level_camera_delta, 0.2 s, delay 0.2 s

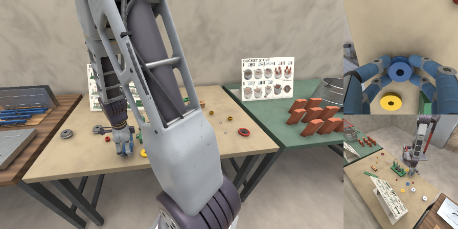R -209 512 410, 0 100 0, -14 0 99, 28, tips 19 -23 146, 18 21 146, -18 22 146, -18 -23 146. Head -56 37. Camera 530, 0 60 80, 100 0 0

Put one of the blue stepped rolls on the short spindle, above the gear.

R512424510500500500485t499514496i500483494m500481493r500518494 E501500
